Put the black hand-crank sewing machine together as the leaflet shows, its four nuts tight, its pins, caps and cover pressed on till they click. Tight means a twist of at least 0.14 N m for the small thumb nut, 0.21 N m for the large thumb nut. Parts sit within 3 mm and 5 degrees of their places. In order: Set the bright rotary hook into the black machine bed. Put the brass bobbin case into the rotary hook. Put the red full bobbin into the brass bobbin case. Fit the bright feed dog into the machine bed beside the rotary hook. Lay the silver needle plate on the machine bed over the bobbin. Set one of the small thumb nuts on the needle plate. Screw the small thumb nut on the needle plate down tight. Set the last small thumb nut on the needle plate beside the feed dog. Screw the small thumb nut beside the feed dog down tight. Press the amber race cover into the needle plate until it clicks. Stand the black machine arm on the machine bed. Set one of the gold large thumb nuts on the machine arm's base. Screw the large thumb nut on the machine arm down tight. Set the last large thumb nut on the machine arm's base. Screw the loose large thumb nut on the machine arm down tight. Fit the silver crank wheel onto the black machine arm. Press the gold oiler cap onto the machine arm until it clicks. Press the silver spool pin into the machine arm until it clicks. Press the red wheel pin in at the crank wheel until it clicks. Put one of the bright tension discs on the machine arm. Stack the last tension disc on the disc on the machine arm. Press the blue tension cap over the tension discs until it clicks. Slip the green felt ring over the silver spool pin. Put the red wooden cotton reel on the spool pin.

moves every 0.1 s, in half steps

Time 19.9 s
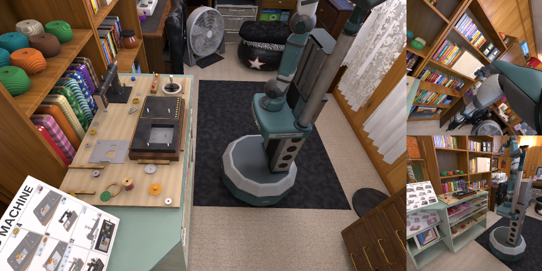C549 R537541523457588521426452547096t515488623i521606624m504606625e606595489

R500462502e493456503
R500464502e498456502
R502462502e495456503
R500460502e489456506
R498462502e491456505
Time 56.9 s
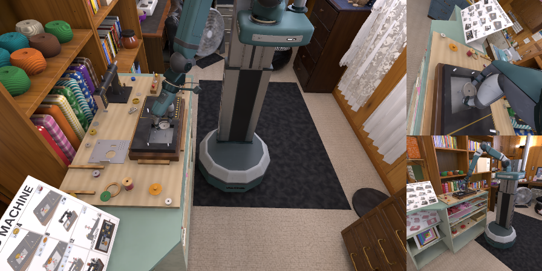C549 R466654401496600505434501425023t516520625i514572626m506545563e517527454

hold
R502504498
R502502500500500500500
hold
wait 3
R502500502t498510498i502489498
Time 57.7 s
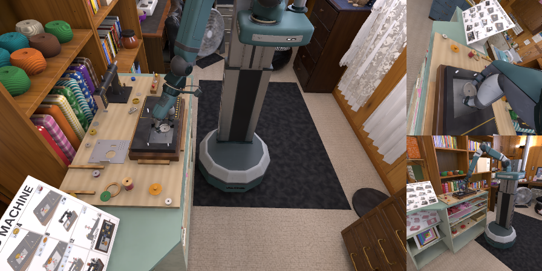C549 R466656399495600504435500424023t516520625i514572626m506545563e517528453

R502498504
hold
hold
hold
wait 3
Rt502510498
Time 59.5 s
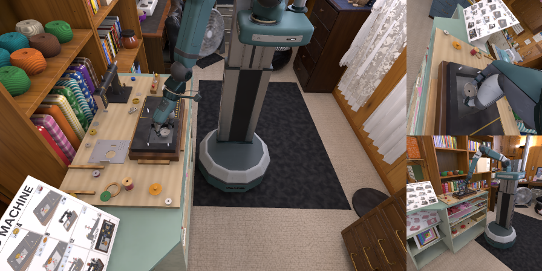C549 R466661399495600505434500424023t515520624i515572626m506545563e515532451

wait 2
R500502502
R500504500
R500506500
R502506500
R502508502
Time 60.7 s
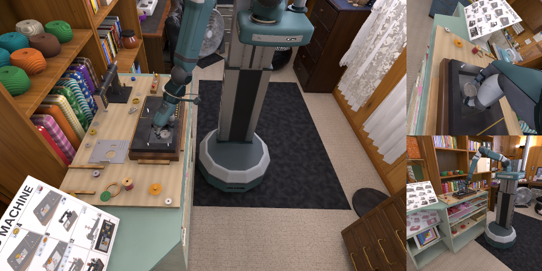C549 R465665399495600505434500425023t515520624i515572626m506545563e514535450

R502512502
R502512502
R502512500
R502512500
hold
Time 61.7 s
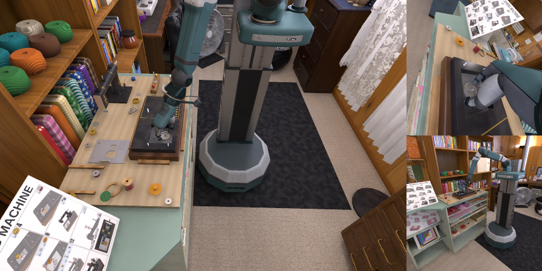C549 R466667399495600504434500425024t514520625i515571626m506545563e514537449

hold
R500502502t501507499i501494499
Rt500501500i500499500
Rt500498500i500502500
Rt500496500i500504500
Rt500494500i500507500m500500502
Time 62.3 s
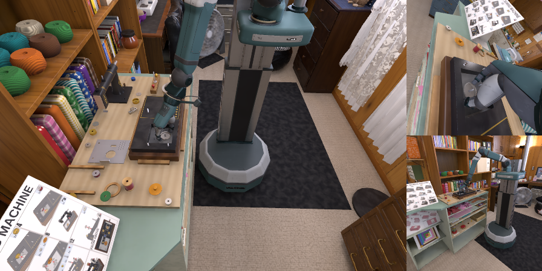C549 R466667399495600505434500425027t514518625i515573626m506545563e514537449

Rm500499506
Rt500499500i500506500m500498507
Rm500499507
Ri500500499m500500506
hold
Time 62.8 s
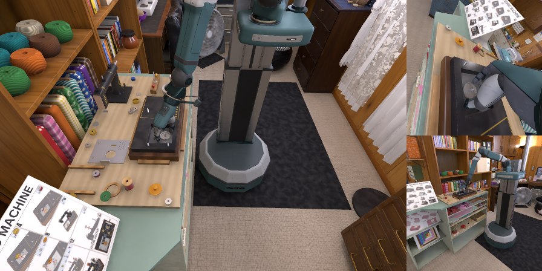C549 R466667399495600505434500425032t515515625i515580626m506543571e514537450

Ri500498500
Rm500500501
hold
R500498500
R500490500500500498500
R502480500
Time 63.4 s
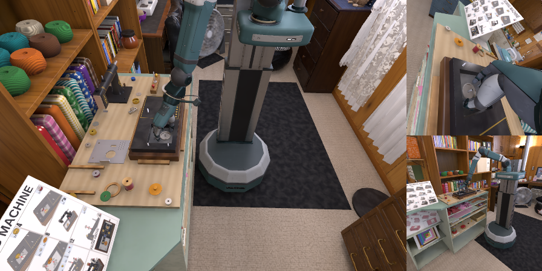C549 R465666399495600505434501425031t515515625i515578626m506543574e514536450

R502472502
R500466506500500500500
R494456510500502500500
R483456527500506500500
R466468553500512500500
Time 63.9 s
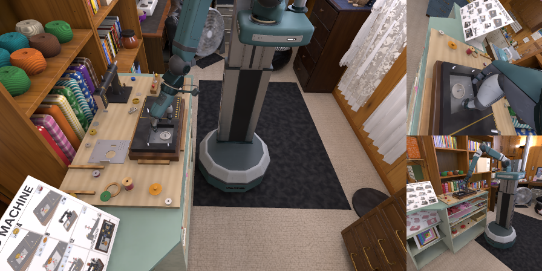C549 R463655403495600505432500427031t515515625i515578626m506543574e516529454

R451482576500516500500
R441492588500520500500
R437498592500520502500
R437502594500520502500
R437502596500520502500
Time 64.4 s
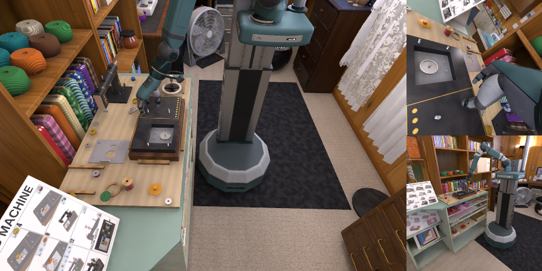C549 R448654425496600506420500440031t515515625i515578626m506543574e509526465

R437502596500522502500
R437502596500520502500
R437502596502520502500
R437502596502520502500
R439506594500520502500
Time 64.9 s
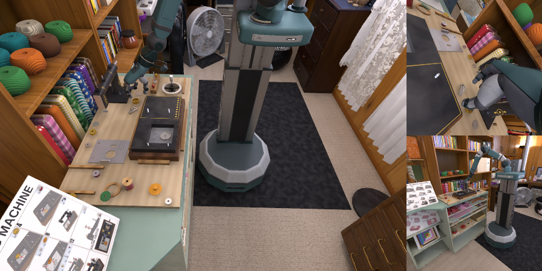C549 R433654447496600507411499454031t515515625i515578626m506543574e502527477

R443516590500518502500
R453538576500516502500
R468558553500510502500
R485566527
R496560510
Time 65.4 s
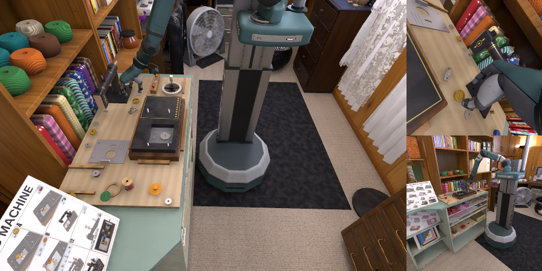C549 R422666463496600507406499465031t515515625i515578626m506543574e494537484

R502546504
R502530502
R504516500500500500500
hold
hold
hold
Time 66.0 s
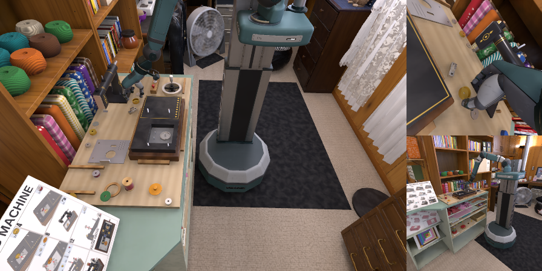C549 R422672463496600507406498465031t515515625i515578626m506543574e492543484

hold
hold
hold
R502500498
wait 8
R506510502t500501500i500499500
R508518502
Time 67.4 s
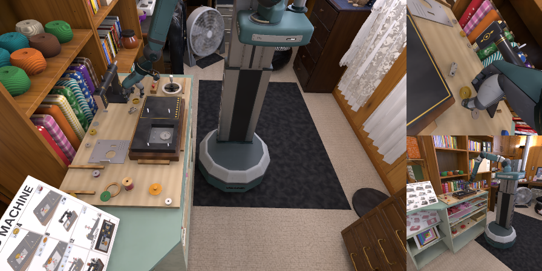C549 R423672463496600507406498465031t515515625i515578626m506543574e492543483

R506522502
R502518500
R502512500
hold
hold
hold
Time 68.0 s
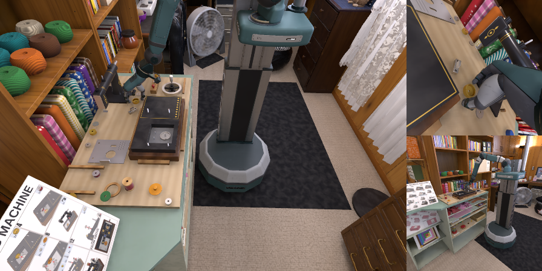C549 R423676463496600507406498465030t515516625i515577626m506543574e491546483

Rt500505500i500494500
hold
Rt500505500i500494500
Rt500505500i500494500
Rt500505500i500494500
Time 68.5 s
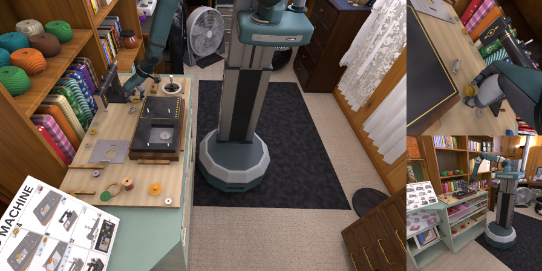C549 R423676463496600507406498465020t515522625i515570626m506543574e491546483

Rt500505500i500494500
Rt500505500i500494500
Rt501504499i501495499
Rt501509498i501490497m500500498
Rt501515496i502485495m500500497
hold
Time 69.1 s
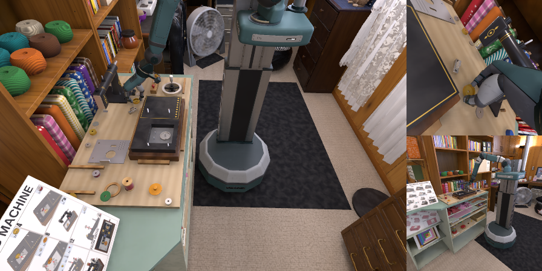C549 R423676463496600507406498465016t515524625i515566625m506544572e491546483

Rt501517496i502485496m500500497
Rm500500497
Rt501516496m500500497
Rm500500497
R502496500
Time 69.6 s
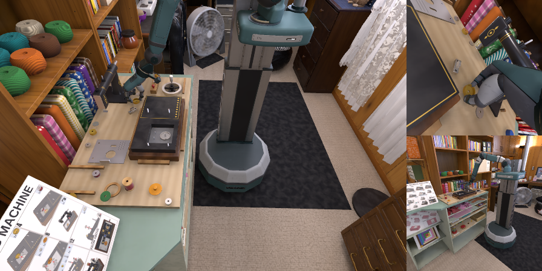C549 R423676463496600507406498465015t515525624i515566626m506544568e491546483

R502486500m500500497
R502476500500500498500
R502470500m500500497
R500458500
R502444500
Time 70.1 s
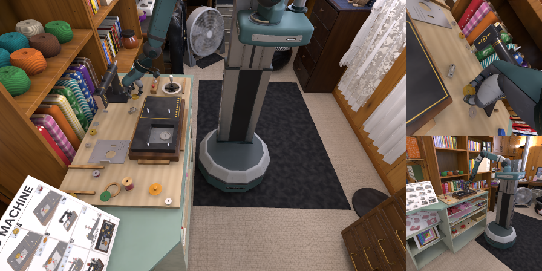C549 R423667463496600507406499465015t515525624i515567626m506544564e493540484

R510432488500498500500m500501499
R525428465500492500500
R540438443500488500500
R553458422500484500500
R561476410500480500500
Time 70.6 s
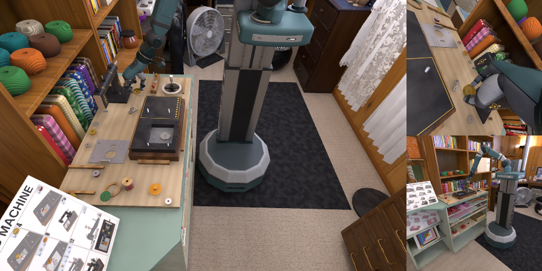C549 R432652450495600507410499456016t515525624i515567626m506545563e502527480

R563484406500478500500
R563488406500478500500
R565490404500478498500
R565490404500478500500
R567488404500478500500
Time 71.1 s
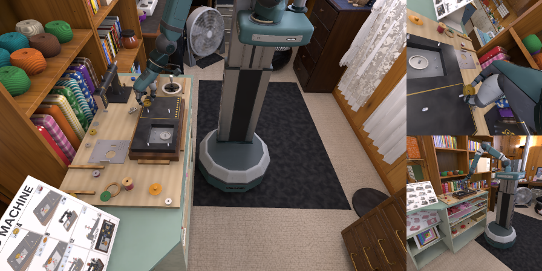C549 R448649427494600506421499439016t515525624i515567626m506545563e510522469

R567488406500478500500
R567490404500478500500
R565494406498480500500
R561500410498480500500
R549516428500484500500
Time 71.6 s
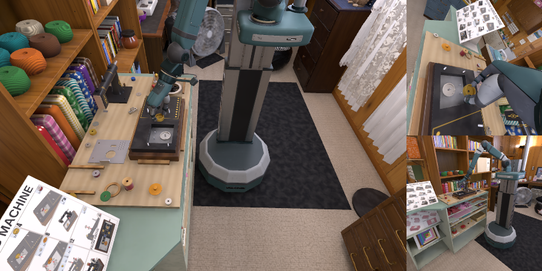C549 R463647403492600505434499425016t515525624i515567626m506545563e518521458

R532538455500490500500
R515548479
R506542494
R502526498
R504512500
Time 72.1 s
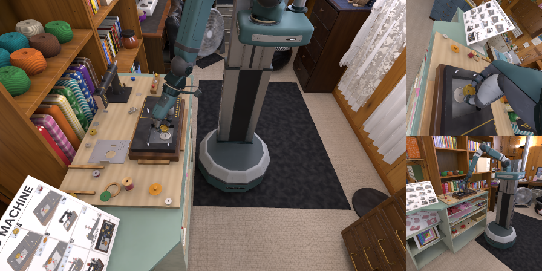C549 R466656399493600504436499423016t515525624i515567626m506545563e517528452

hold
R504502500500500500500
hold
hold
hold
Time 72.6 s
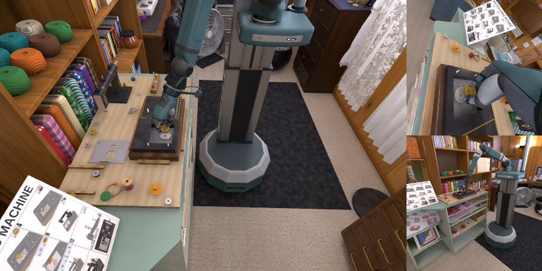C549 R466656399493600504436499423016t515525624i515567626m506545563e517529452

R500500502
hold
R500500502
hold
hold
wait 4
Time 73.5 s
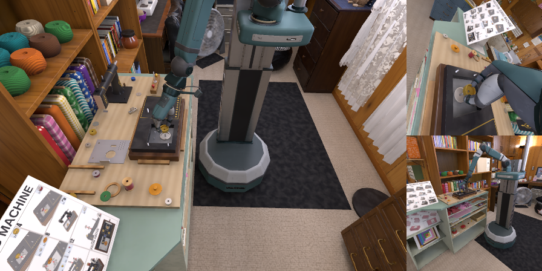C549 R466656399493600504436499423016t515525624i515567626m506545563e517529452

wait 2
R500508502
R500514502
R500516502500502500500
R500516502
R500516502
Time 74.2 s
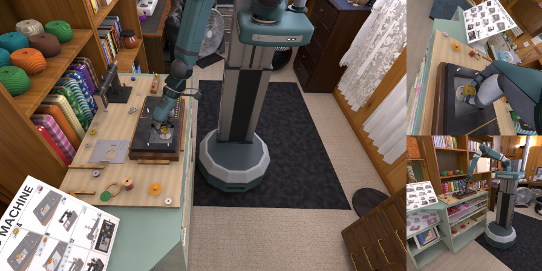C549 R466659399493600504436499423016t515525624i515567626m506545563e516531452

R502514502
R502508500
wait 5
R502502500
hold
hold
hold
R500502500
R500502500500500500500
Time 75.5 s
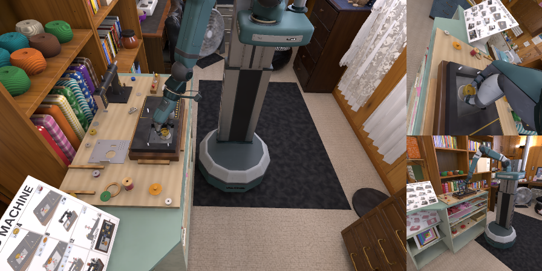C549 R466661399493600504436499423016t515525624i515567626m506545563e515532451

R500504500
hold
R502506502
R502508502
R502510500
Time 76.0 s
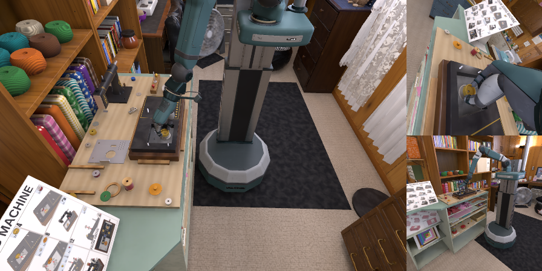C549 R465662399493600504436499423016t515525624i515567626m506545563e515533451

R502510500
R502510500
R500512500
R500512500
R500512502
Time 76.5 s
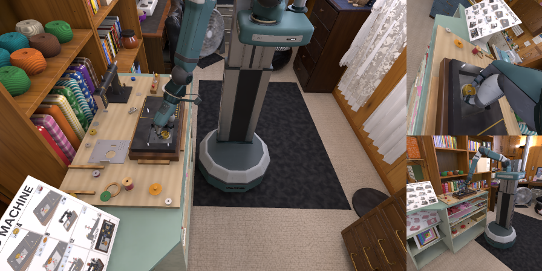C549 R465665399493600504436499423016t515525624i515567626m506545563e514535450

R502512502
R502514500
R502500500
hold
R500502500
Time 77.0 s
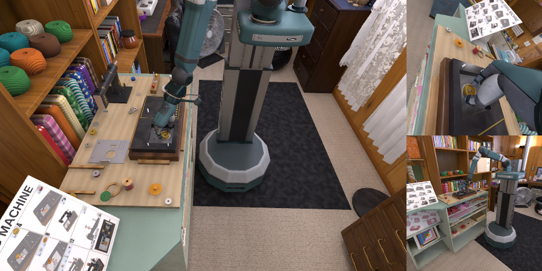C549 R465665399493600504436499423016t514525624i515567626m506545563e514536450

hold
hold
hold
Rt501511498i502488497
Rt501504499i501496499
Rt500499500i500501500
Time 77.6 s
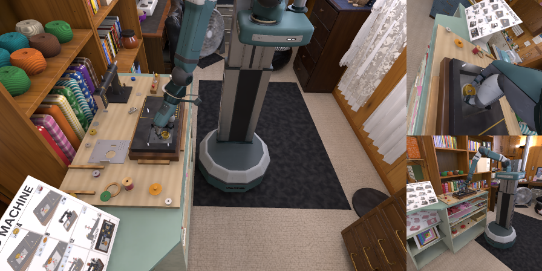C549 R465665399493600504436499423017t514524624i515567626m506545563e514536450

Rt500497500i500503500
Rt500495500i500505500
Rt501494500i500507500m500499505
Rt501496500m500500506
Rt501499500i500503500m500500507
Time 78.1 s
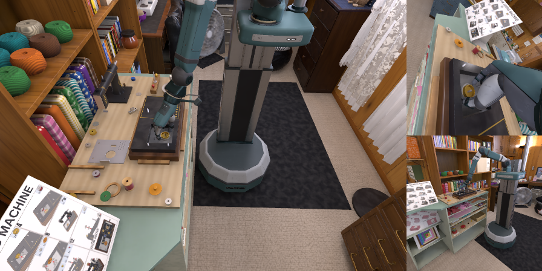C549 R465665399493600504436499423026t515518624i515575626m506544568e514536450

Rm500500506
Rt500501500i500499500m500499505
hold
R502492500m500500502
R502480500500500498500
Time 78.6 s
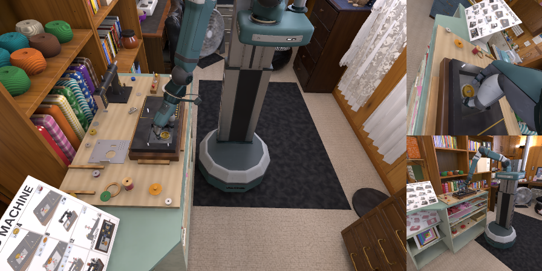C549 R465665399493600504436499423025t515519624i515575626m506543574e514535450

R500466500
R500458502
R502458502500500500500
R502464502
R500478500
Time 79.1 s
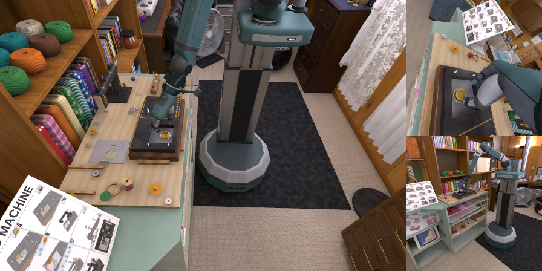C549 R466654399494600504435499424025t515519624i515574626m506544574e517528453

hold
hold
hold
B503500500
B513500500
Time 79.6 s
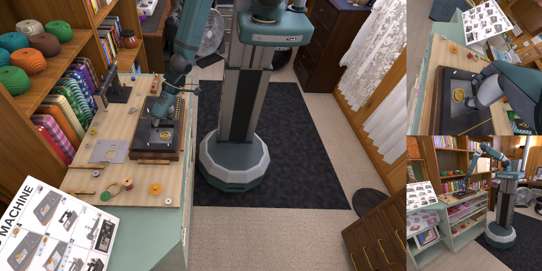C549 R465654399494600504435499424025t515519624i515574626m506544574e518527453

B527500500
B542500501
B553500501
B559500501
B562500501
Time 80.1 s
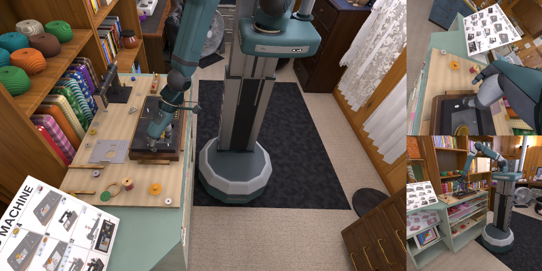C549 R465654373494600505436500424025t515519624i515574626m506544574e517527431

B561500501
B557500500
B549500500
B537500501
B523500501
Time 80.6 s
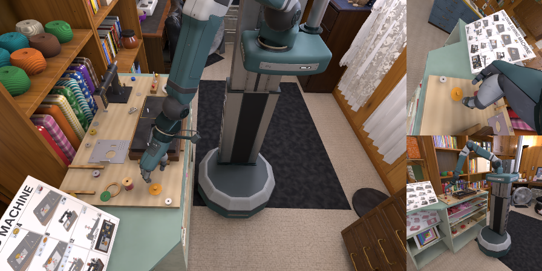C549 R464655347494600505436500424025t515519624i515574626m506544574e516527404

hold
hold
hold
hold
hold
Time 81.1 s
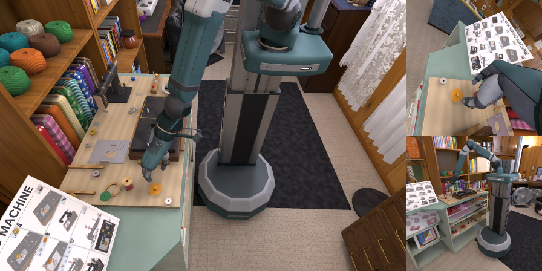C549 R465654347493600505435499424025t515519624i515574626m506544574e517525402

hold
hold
hold
hold
hold
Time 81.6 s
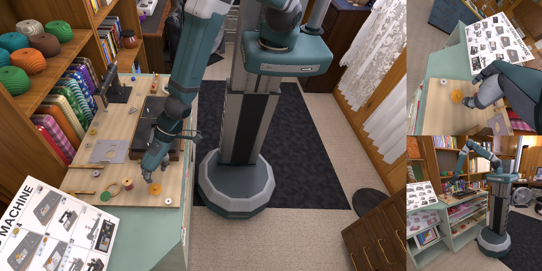C549 R465654346493600505435500424025t515519624i515574626m506544574e517525402

R474506515498506498500t500502500i500498500
R453508524496512498500t500504499i500495499
R433512530494516496500t500501500i500498500
R419518531494518496500t500501500
R405520533492522496500i500501500
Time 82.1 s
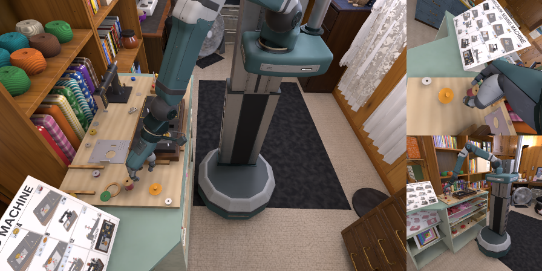C549 R452657349496600502426499433022t515521624i515572626m506544574e512530404

R397522537492524496500
R391522541492524496500
R389524544492524496500
R391524541490524496500
R391522541490522496500
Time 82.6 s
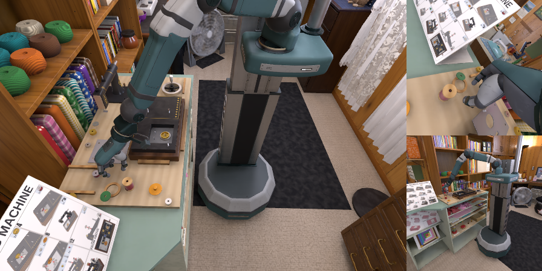C549 R426663355500600496413498452022t515521624i515572625m506544574e501543408

R395522541492520498500
R403524541492518498500
R419524537492516498500
R435522532492512500500
R457522525494508500500
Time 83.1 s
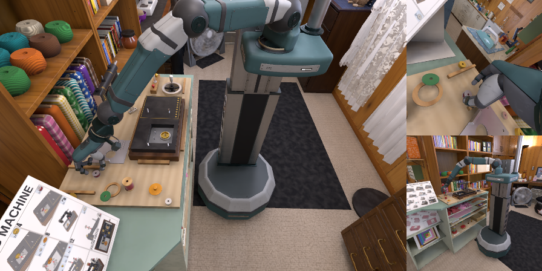C549 R406669360501600491406498465022t515521624i515572625m506544574e493561413

R475520521
R489512518
R495506516
hold
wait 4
R495498518
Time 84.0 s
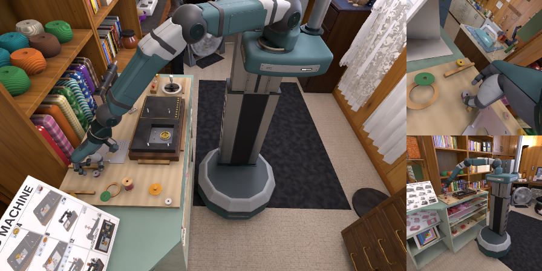C549 R405671361501600491406497466022t515521624i515572625m506544574e492565413

R493498522
R493500524498500500500
hold
R495500518
hold
hold
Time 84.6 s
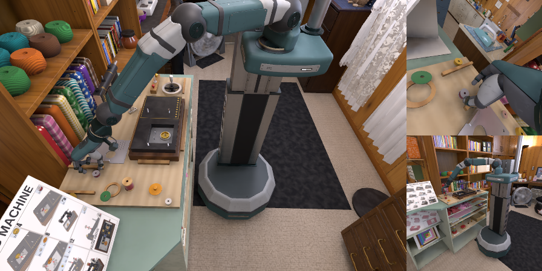C549 R404671362500600491406497467022t515521624i515572625m506544574e492565414

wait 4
R496500514
hold
R498504512
R506514510
R510522510
R506524512
R500520514
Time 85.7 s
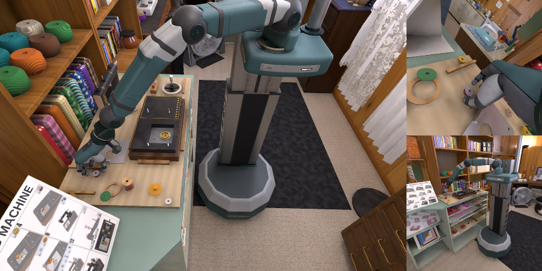C549 R406674361500600490406497467022t515521624i515572625m506544574e492566413

hold
hold
hold
Rt500505500i500496500
Ri500495500
hold
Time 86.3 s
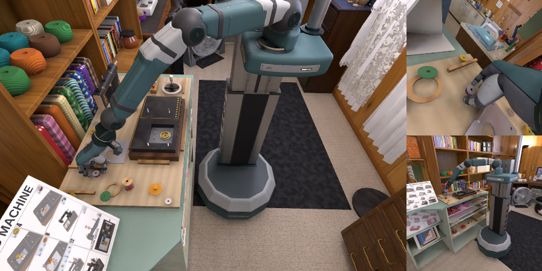C549 R406676361500600490406497467017t515524624i515570625m506544574e492568413

Rt500504500i500495500
Rt500504500i500495500
Rt500504500i500495500
Rt500504500i500495500
Rt500502499i500497499
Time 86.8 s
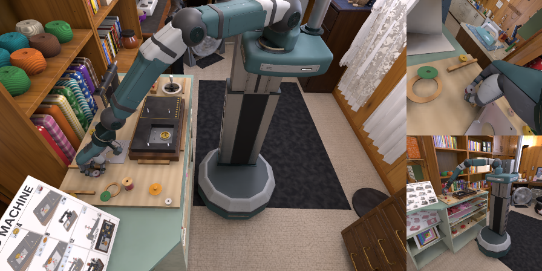C549 R406676361500600490406497467011t515528625i515564626m506544574e492568413

Rt500507498i501493498m500500498
R496502514t501512496i502488496m500500497
Rt501513496i502488496
Rt501513497i502488496m500500497
Rm500500497
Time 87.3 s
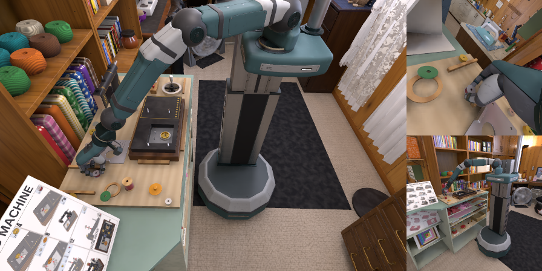C549 R406676361500600490406497467009t516530624i516563625m506544571e492568413

Rm500500497
Rm500500497
hold
R496492514m500500497
R496482514498500500500
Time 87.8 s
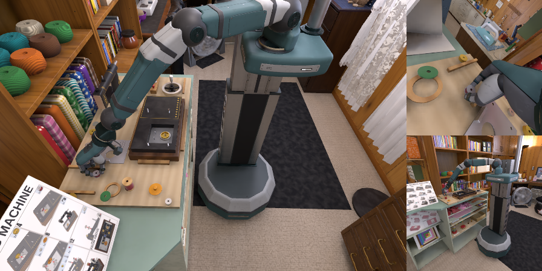C549 R406675361500600490406497467009t516530624i516563625m507544567e492567413

R494472514m500500497
R496468514
R494452514
R499442516m500501498
R515432528
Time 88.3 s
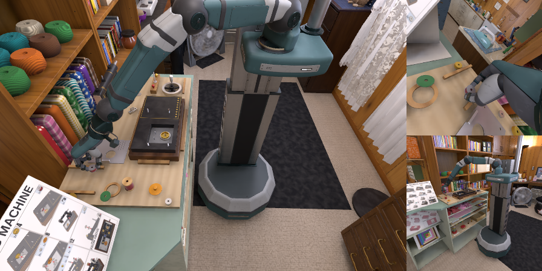C549 R406666361500599490406496467009t516530624i516563625m507544564e493557414

R537432541498500498500
R560450556
R578474568500500498500
R586494575500500498500
R588500575500502498500
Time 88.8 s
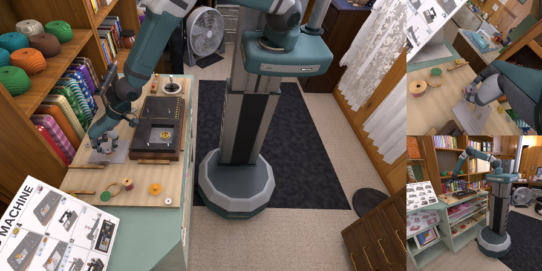C549 R423654372499599490405496468009t516530624i516563625m507545563e500534418

R588504575
R586504577500502498500
R586504577
R586504575500502498500
R584506573500502498500
